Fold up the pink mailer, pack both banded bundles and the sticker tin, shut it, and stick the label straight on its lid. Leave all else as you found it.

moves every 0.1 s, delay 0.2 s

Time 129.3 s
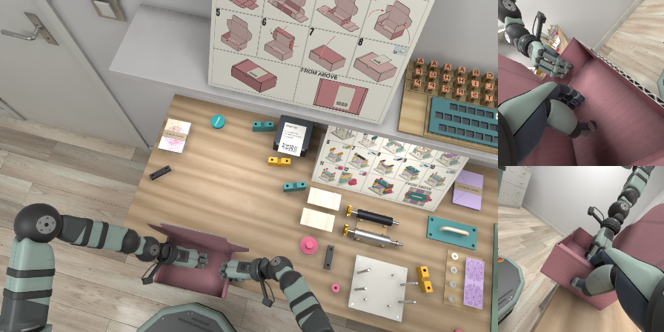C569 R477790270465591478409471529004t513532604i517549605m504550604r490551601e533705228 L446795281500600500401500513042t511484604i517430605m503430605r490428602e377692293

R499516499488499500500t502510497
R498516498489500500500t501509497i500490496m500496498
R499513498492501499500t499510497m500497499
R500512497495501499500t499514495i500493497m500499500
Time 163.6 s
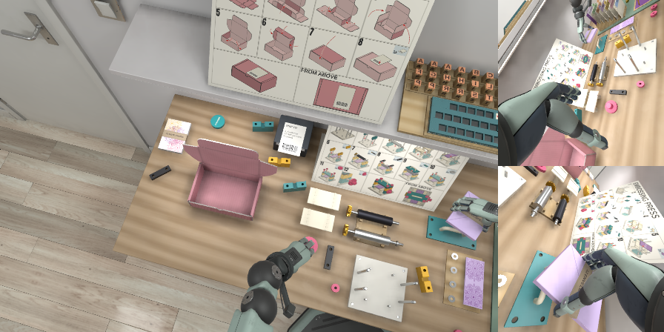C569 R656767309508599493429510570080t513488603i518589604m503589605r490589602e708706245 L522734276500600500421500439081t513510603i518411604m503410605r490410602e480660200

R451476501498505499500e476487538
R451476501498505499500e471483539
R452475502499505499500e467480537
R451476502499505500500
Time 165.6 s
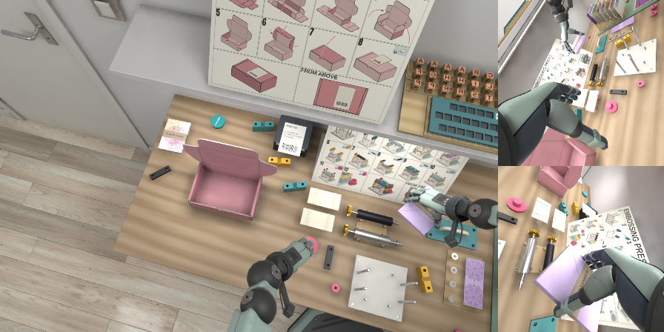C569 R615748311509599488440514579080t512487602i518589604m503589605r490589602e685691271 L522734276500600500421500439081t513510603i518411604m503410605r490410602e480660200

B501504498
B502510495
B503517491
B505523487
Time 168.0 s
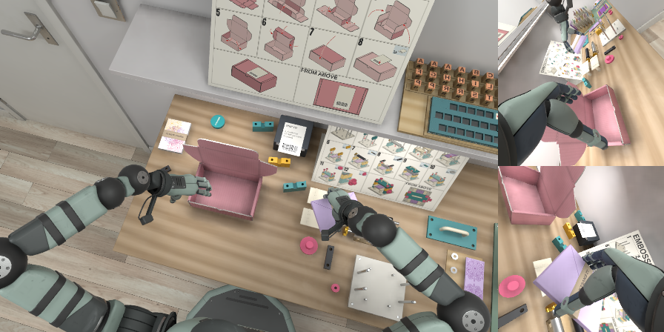C569 R549747312503599486482514597080t512488603i517590604m503589605r490589602e593691245 L450734323500600500402500481081t513510603i518411604m503410605r490410602e377660274

B512554471
Rt501519504i500489503r500495501 B511549473
B510544475
B509538479
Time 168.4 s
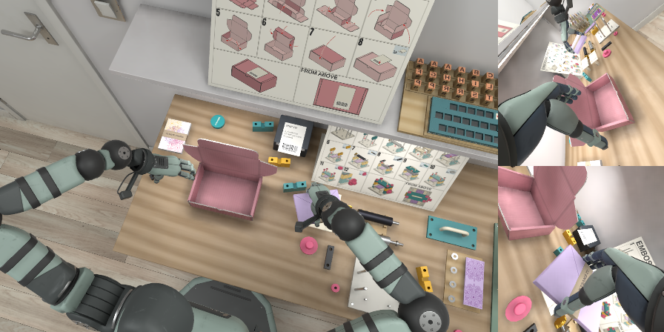C569 R536747316501599486491514599080t512488603i517590604m503589605r490589602e575691245 L439734336500600500401500490081t513510603i518411604m503410605r490410602e362660293

B507532482
B506526485
Rt498519504 B504520489
B503514493
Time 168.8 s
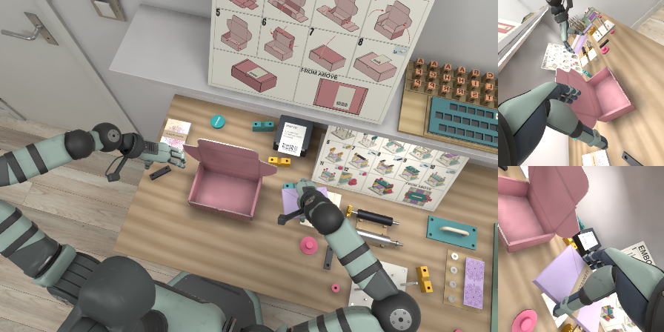C569 R529747319501599486496514599080t513488603i517589604m503589605r489589602e564691246 L433734344500600500400500495081t513510603i518411604m503410605r490410602e354660305

B501507496
hold
hold
hold
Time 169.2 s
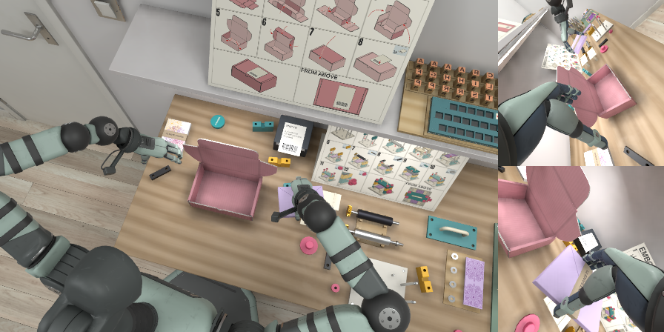C569 R527747320500599486498514599080t512487602i517589604m503589606r489588602e561691246 L431734346500600500400500497081t513510603i518411604m503410605r490410602e352660308

hold
hold
hold
hold
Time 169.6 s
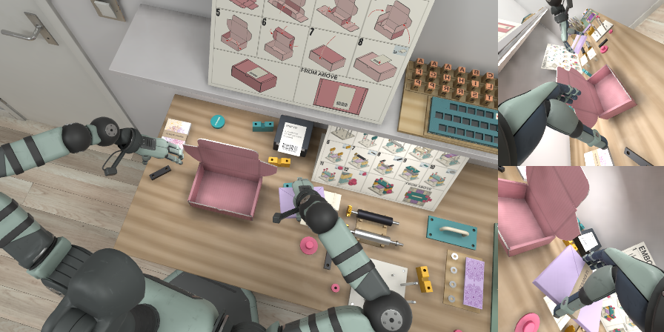C569 R528747319500599486498514599080t512487602i517589604m503589606r489588602e561691246 L432734346500600500400500497081t513510603i518411604m503410605r490410602e352660308

hold
hold
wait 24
R481509504501503499500 L495515515502503500500
R461519509501506499500 L491530531504505499500
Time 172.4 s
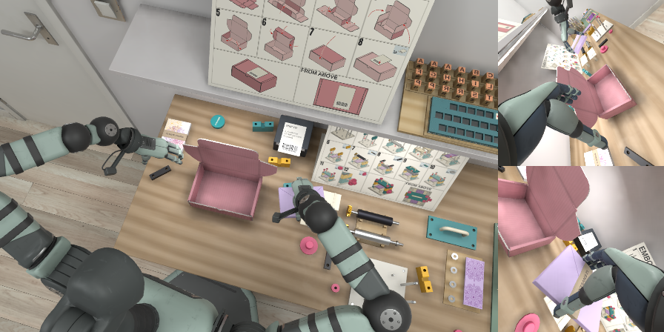C569 R528747320500599486498514599080t512487602i517589604m503589606r489588602e561691246 L431734346500600500400500497081t513510603i518411604m503410605r490410602e352660308

R451524513501508499500e479491544 L488538540504506499500
R452523513501508498500e474490546 L487537540505507499500
R452523510501508498500e467488548 L488537538505507499500
R453523509501508499500e460493549 L489536536505506499500
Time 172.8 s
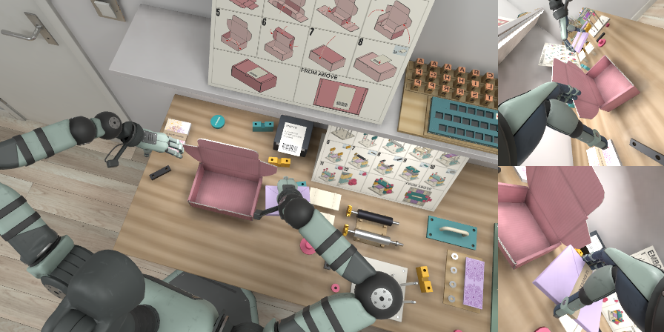C569 R513755324501599487507513599080t512487602i517589604m503589606r489589602e553688263 L428746359501600504400501504081t513510603i518411604m503410605r490410602e357666318

R455522510502507499500e454494546 L489535535505506499500
R454523511502507499500e448496544 L489536537505507499500
R454523512503507498500e444501541 L489537538505507499500
R454522514504506498500e441503535 L491537537505506499500
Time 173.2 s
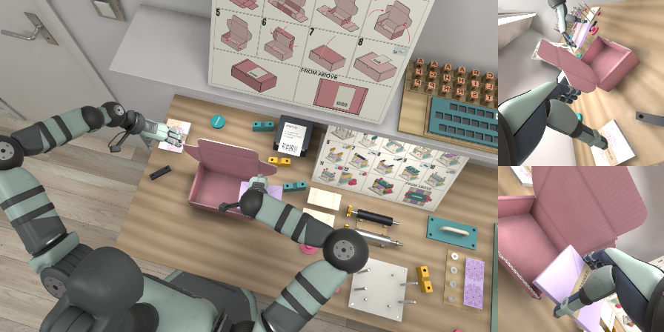C569 R493765329502599488517511598080t512487602i517589604m503589606r489589602e534685283 L424762375504599511401502514081t513510603i518411604m503410605r490410602e363677329

R456521517508504498500e443506528 L501536534505505499500
R459518518511501498500e448513522 L510534529504505499500
R475510511508500499500t498519504i500491503m501495501r500495501 L510521516
R492503503 L504507504
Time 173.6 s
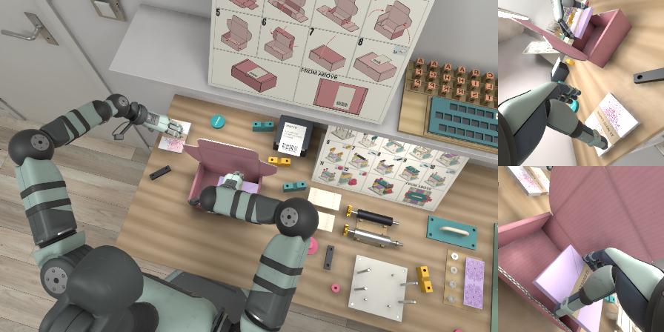C569 R474775337505600496525502597080t512487602i517589604m503589606r489589602e510688296 L422778391507598516403503523081t513510603i518411604m503410605r490410602e373693338

hold
L501498497501500500500
hold
hold
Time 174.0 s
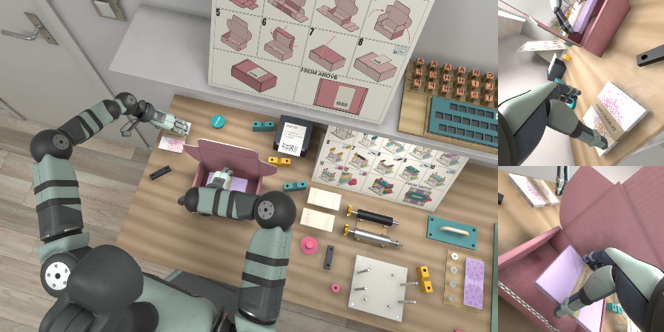C569 R470776340505600501525498597080t512487602i517589604m504589606r489589602e508689297 L424782393507598517403503525081t513510603i518411604m503410605r490410602e374695339

hold
hold
R502499498 L501498498
L502498498
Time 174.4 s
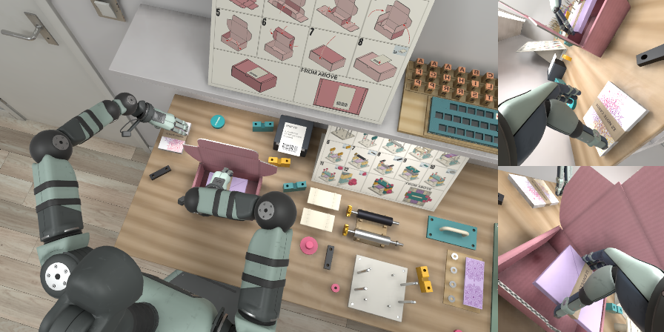C569 R470777340505600501525498597080t512487602i517589604m504589606r489589602e508689297 L424782394507598518403503525081t513510603i518411604m503410605r490410602e374695339

R501499498t500519504
hold
hold
hold
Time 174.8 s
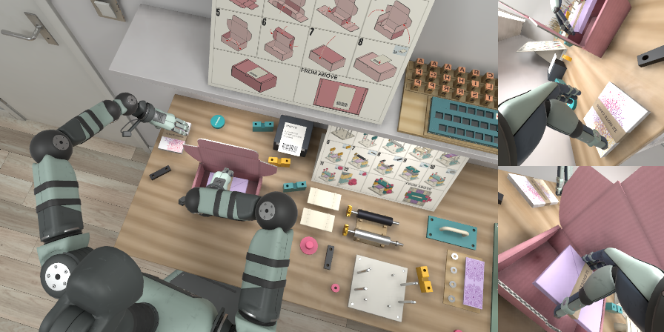C569 R471777340505600501525498597080t512487602i517589604m504589606r489588602e508689297 L425782394507598518403503525081t513510603i518411604m503410605r490410602e374695339

hold
hold
R501499499
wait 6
R500511506
R500523512
R501532510 L500499499
R501534504t501520504m499495500r501494502
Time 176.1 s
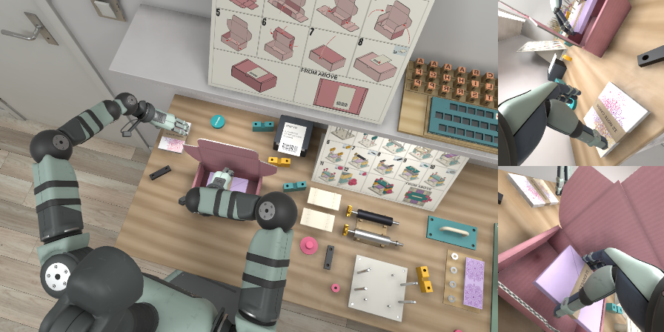C569 R471780342506600501525498597080t512487602i517589604m504589606r489588602e507692298 L425782393507598518403503525081t513510603i518411604m503410605r490410602e374695339

R501529500
R501520499
R501510499t499519504r500496501
hold
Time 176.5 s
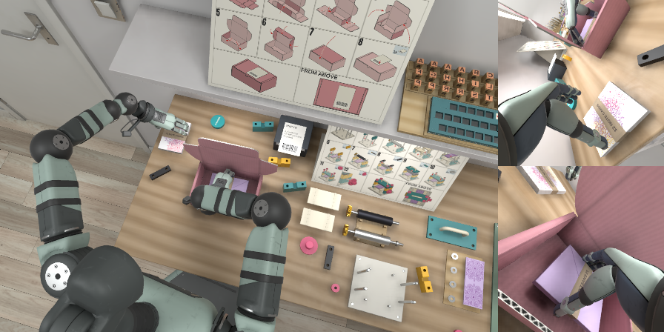C569 R471793344506600501525498597080t513487602i517589604m503588605r490588603e506700299 L425782394507598518403503525081t513510603i518411604m503410605r490410602e374695339

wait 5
Rt498520504m501495501r501496501
hold
hold
hold
hold
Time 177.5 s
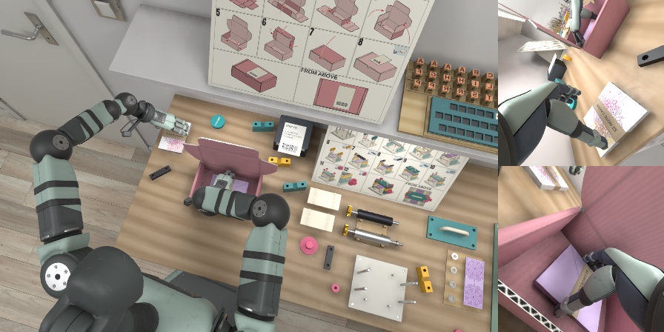C569 R471794344506600501525498597080t513487602i517589604m503588606r490588603e505701299 L425782394507598518403503525081t513510603i518411604m503410605r490410602e374695339

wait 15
Rt497520504r500497501
hold
hold
hold
hold
Rt500520504
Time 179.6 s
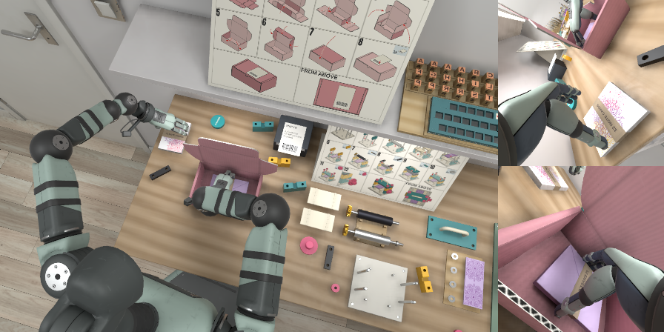C569 R471794344506600501525497597080t512488602i517589604m503589606r489589603e505701299 L425782394507598518403503525081t513510603i518411604m503410605r490410602e374695339

hold
hold
hold
hold
hold
hold
hold
hold
hold
Rt501520504
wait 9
Lt500503499i500497499m500498500
Lt500510496i500489495m500493497r500496498
Lt499515491i500484490m500487492r500488493
Lt498517488i500483487m500486490r500485491
Lt498512490m500486489r500486490
Lt499507493m500490492
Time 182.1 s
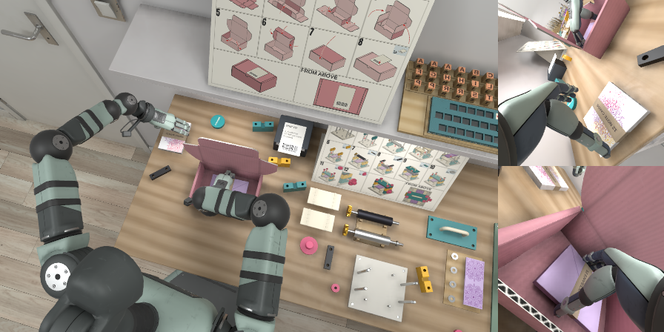C569 R471794344506600501525497597080t512488602i517589604m503589606r489589603e505701299 L425782394507598518403503525081t512525596i518397596m503399599r489401597e374695339

Lt499503497r500493494
hold
Rt501515503i500493502m500496500r500497501 L501500499t502499501i500502502m500502502r500502502
Rt500505502i500498501m500499500r500499500 L500505499t502496504i500505504m500506505r500507506
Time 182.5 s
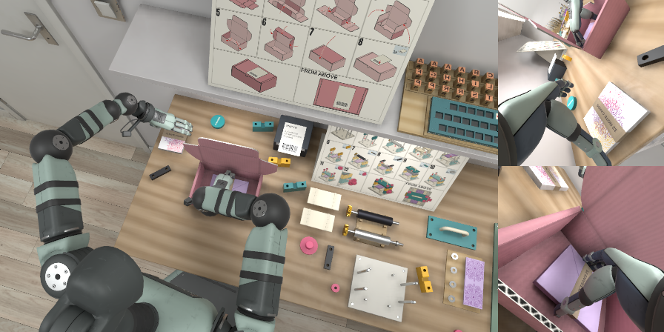C569 R471794344506600501525497597080t512488602i517589604m503589606r489589603e505701299 L425782394507598518403503525081t510531590i518390590m503390591r489390589e374695339

Rt500499500i500501500m500501500r500501500 L500511499t502492506i500508507m500509507r500511508
Rm500501500 L500514499t501490508i500510508m500511508r500506504
Ri500501499m500501499r500501499 L500515500501499500500t500491506i500505504m500505504r500506504
Rt499500500m500502499r500501499 L499515500t500493504i500506503m500505503
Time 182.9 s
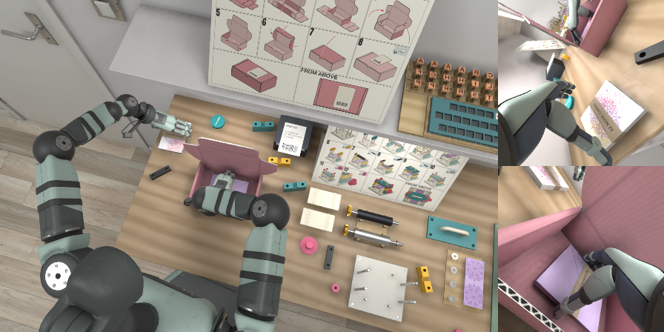C569 R471794344506600501525498597080t513485602i517591604m503589606r489590602e505701299 L424786394507598517403503525081t512524595i518397596m503398598r489399596e375698340

R500496498t500498499i500504497m500504497r500503498 L499515499t500499501i500505503m500502501
R500481498t500495497i500508495m500509495r500507496 L500517498t500493503i500512505m500506502
R500465498t500495497i500511493m500511494e506478496 L500518499500500500500t500504497i500501501m500501501
R501457497t500498498i500506496m500509495r500504498e506474495 L500512498t500501499
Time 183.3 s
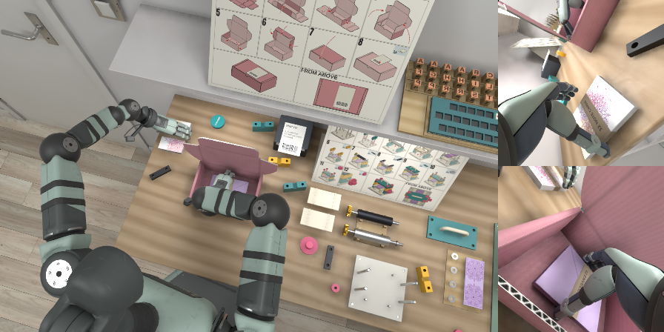C569 R471791344505600501525498597080t512484601i517592603m503592603r489593600e506699299 L424793394507598518403503524081t513518600i518405601m503403601r490402598e376704340

R501459497t500501500i500502498m500506496r500501500e505475494 Lt500495501i500501500m500501500
R501473497t501502501i501499500e503485496 L501499499t501480506i499511503m500506501
Ri501500499m500500501 Lt500501500i500499499m500499500
R500498499t500501500m500497502 Lt500506498
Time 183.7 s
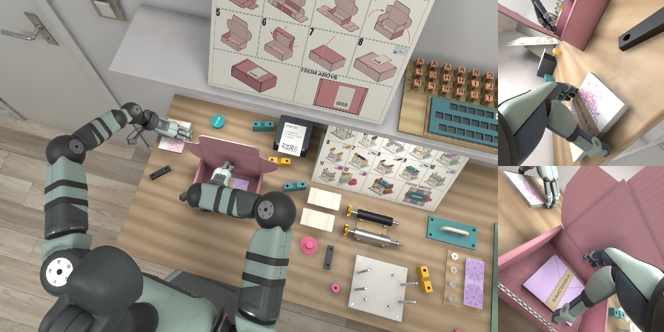C569 R471776343506600501525497597080t513482599i517594602m503601598r489597599e508689297 L424797394507598518403503524081t513512601i518409602m503405601r490402598e377707341

Ri500502498m500496503 Lt500510496i500492497
R503499497t500501501i500497502m500498501r500497501 Lt500502499i500497499m500501501r500502501
R519494488498501503500t500504502i500492502m500496502r500494503 Lt500496502i500502502m500505503r500505503
R536488480496501507500t500508504i500489502m500494504r500491503 Lt500496502i500505503m500506503r500505503
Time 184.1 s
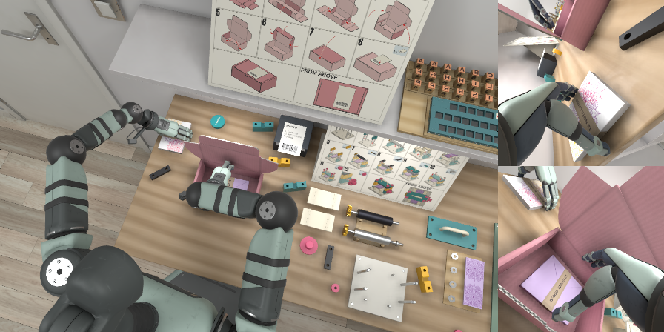C569 R471776343505600501525498597080t513483600i518592603m503598600r489596599e509689297 L424797394507598518403503524081t513518599i518403600m503403601r490403598e377707341

R545487478496500510500t500510504i500490501m500490505r500489502 Lt500496502i500505503m500506503r500505503
R545489480498500511500t500511503m500489504r500489501 Li500506503m500505501r500505502
R543491485501500513500t500510502i500498500m500488502r500494500e566509455 Li500505503m500505501r500505501
R542492489505500516500t500502500i500499500m500501500r500496500 Lt500497502i500505502m500505500r500505501
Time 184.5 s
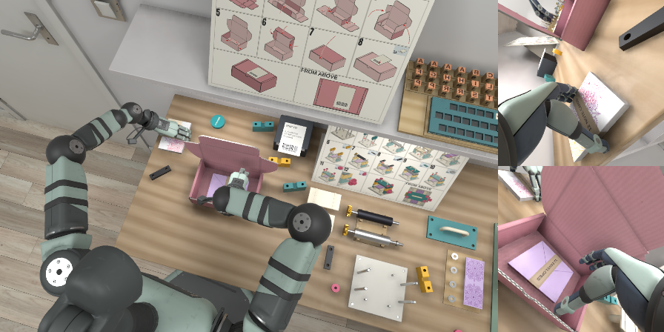C569 R487771335493600497525505597080t513492604i518580605m503590605r489584602e532685285 L424797394507598518403503524081t513514601i518408603m503410605r490409602e377707341

R541494491506501517500t500503501i500497501m500498500 Lt500497502i501500500m500506500r500505500
R542495492506501517500t500501500i500501500m500499500 Lt500501499i500499499r500505500
R541496492506501517500t500503500i500501500m500495500 Lt500493502i500502501m500501500r500504500
R541496493507501517500m500495500 Lt501485504i500506502m500502501r500501500
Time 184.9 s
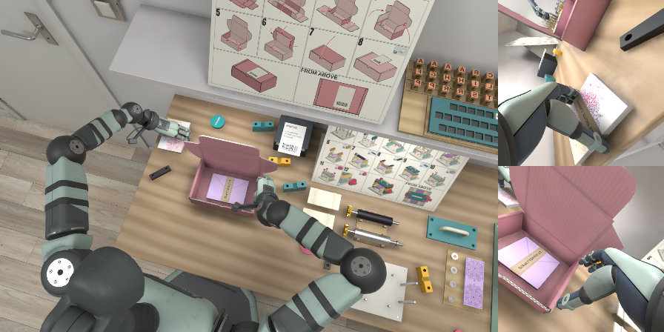C569 R504769331470595504525503597072t513497605i518578606m503585605r489580602e556693260 L424796394507598518403503524081t512515601i518411604m503414605r490414602e377707341

R538496497507501517500i500499500m500499500 Lt500478505i500510503m500504501r500502501
R536497502506501517500t500509501i500494501m500497500 Lt500478505i500510503m500505501r500503501
R530499512506500517500t499500500i500499500m500499500 Lm500506501
R524501521505500517500t500499500i500502500m500498500 Lt500480504
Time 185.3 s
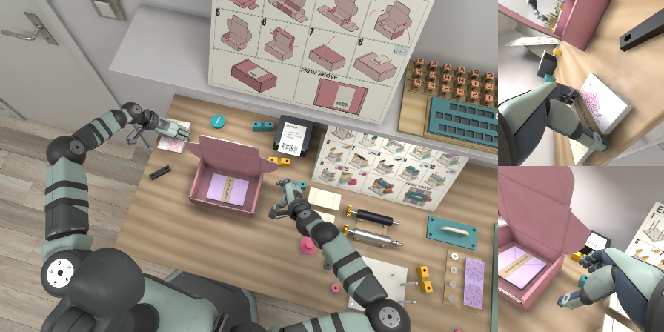C569 R519767330448584514526500597067t513500605i518578606m503582605r489580602e564702238 L424796394507598518403503524081t512512602i517412604m503414605r490414602e377707341

R517502530504500517500t500496499
R512502537504500518500
R508502542503500516500
R506502545503500513500
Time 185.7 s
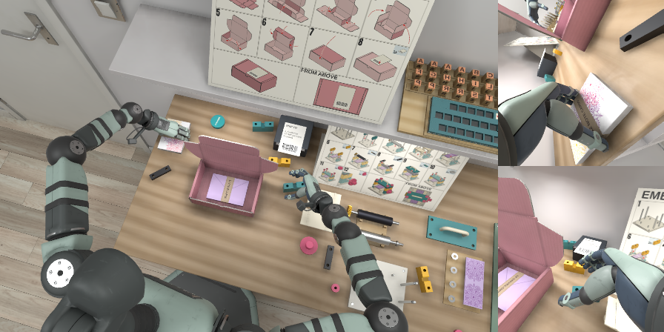C569 R527767342428567519526500597067t513500605i518579606m503580605r489580602e563707244 L424796394507598518403502524081t512513602i517412605m503414606r490414602e377707341

R503501549503500512500
R502502548503500511500
R501501531502501507500
hold
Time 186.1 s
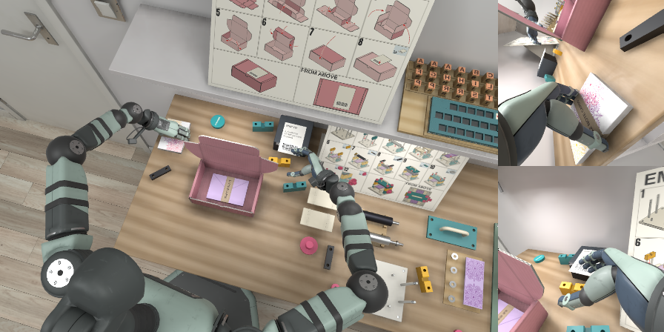C569 R529768362417552521524500597068t513499604i518580606m503580605r489580602e556716262 L424796394507598518403502524081t512513602i518412605m503414606r490414602e377707341

hold
hold
L501486497
L501470496500499500500
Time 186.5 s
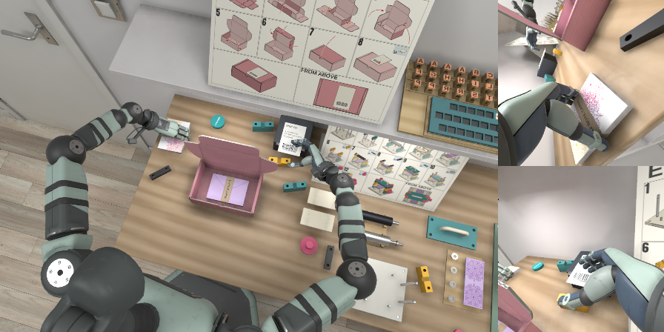C569 R529768364416550522526500597068t513499604i518580606m503580605r489580602e555717264 L424796394507598518403502524081t512513602i518412605m503414606r490414602e377707341

L498457493500496500500
L494454489500491500500
L493460486500486500500
L493471487500483500500e476475484
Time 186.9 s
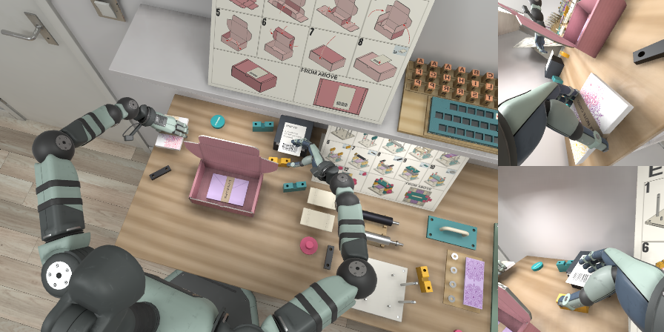C569 R530768365416550522526500597068t513499604i518580606m503580605r489580602e555717264 L423782392506598518402502518081t513513602i518412605m503414606r490414602e372692338

L494483489500481499500
R499500500 L496491490500481499500
L498494489499481500500
L499494488499481500500
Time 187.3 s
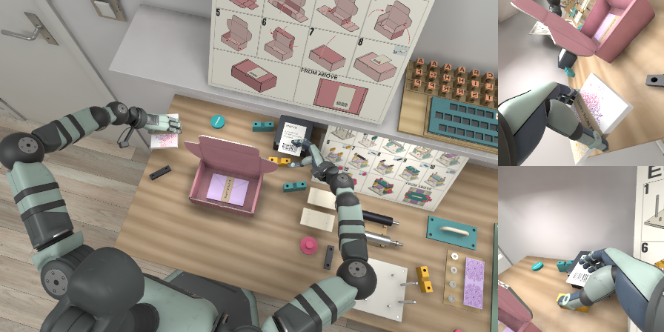C569 R529768365416550522526500597068t513499604i518580606m503580605r489580602e555717264 L421773387501598520400503491081t513513602i518412605m503414606r490414602e362684331

L499495485500481500500
L499495481500481501500
L500496477498481502500
L502496474496482502500
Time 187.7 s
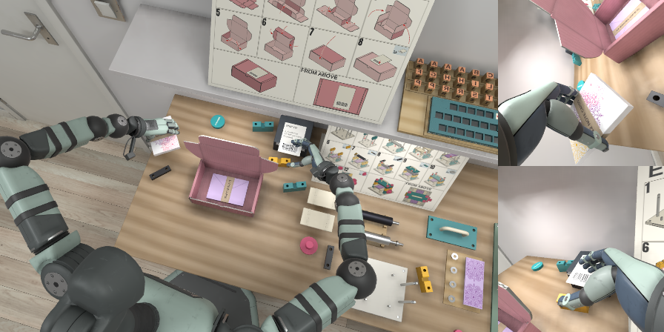C569 R529768365416550522526500597068t513499604i518580606m503580605r489580602e555717264 L420771381495598518407502464081t513513602i518412605m503414606r490414602e357680327

L503497470495482502500
L503497468496482503500
L503498466496482503500
L504498465495481503500
